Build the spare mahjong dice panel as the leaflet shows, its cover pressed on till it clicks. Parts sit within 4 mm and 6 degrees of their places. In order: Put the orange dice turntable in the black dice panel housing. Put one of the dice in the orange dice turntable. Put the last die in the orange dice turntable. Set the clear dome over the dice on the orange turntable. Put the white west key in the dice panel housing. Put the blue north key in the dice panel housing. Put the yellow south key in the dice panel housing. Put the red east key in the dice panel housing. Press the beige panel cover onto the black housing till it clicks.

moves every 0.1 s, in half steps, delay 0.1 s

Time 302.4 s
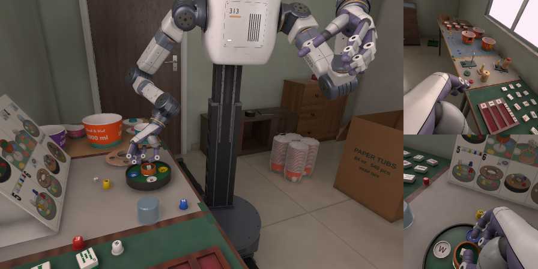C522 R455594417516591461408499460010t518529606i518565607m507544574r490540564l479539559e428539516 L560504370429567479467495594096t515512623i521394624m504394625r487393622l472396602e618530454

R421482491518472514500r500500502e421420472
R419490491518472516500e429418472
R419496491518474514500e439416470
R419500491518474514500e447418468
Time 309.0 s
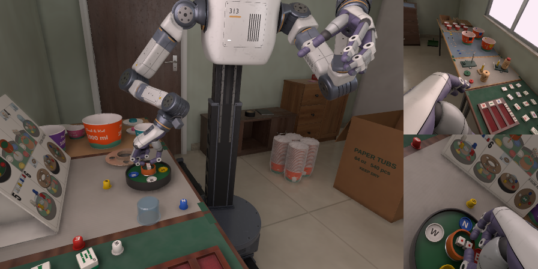C522 R456598421500600500407500464006t517531606i518563608m507543571r490540562l478540556e428542495 L560504370429567479467495594096t515512623i521394624m504394625r487393622l472396602e618530454

R502458485491500496500r500500502e488490493
R508450465482498494500m500500501e489490488
R512452441475498490500r500500502l501500501e496494484
R516466424470498487500e506502482
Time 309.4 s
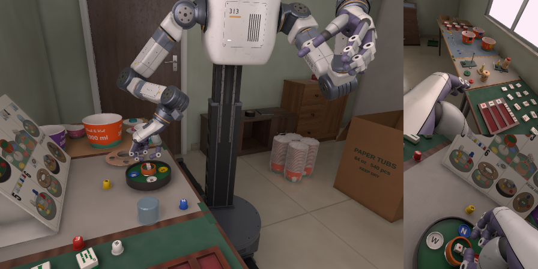C522 R457591417502600494407500464007t517532606i518563608m506543573r490541565l478540558e427540494 L560504370429567479467495594096t515512623i521394624m504394625r487393622l472396602e618530454

R516482416468498487500e513508478
R517496413468498487500
R517500411468498487500
R517504413468496487500
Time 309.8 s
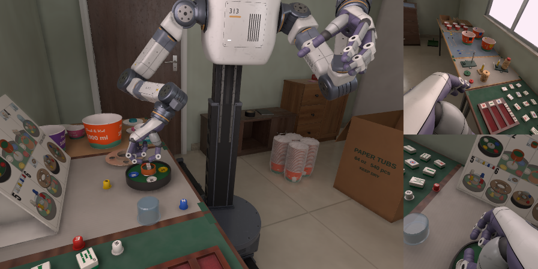C522 R460586402510596475407500463006t517532606i518563608m506543574r490541566l479540559e429542490 L560504370429567479467495594096t515512623i521394624m504394625r487393622l472396602e618530454

R518510417470496487500e525514477
R516516432475498490500e522512480
R513518451482500492500
R508512475488500495500
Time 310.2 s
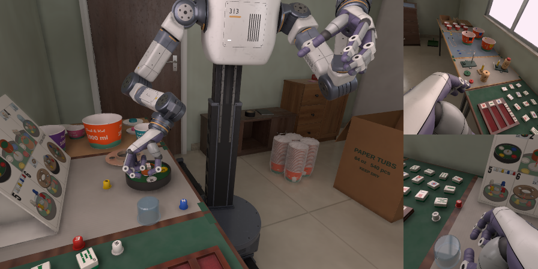C522 R464587383519588456408500461006t517532606i518563608m506543574r490541566l479540559e434545485 L560504370429567479467495594096t515512623i521394624m504394625r487393622l472396602e618530454

R502506491
hold
hold
R500500500
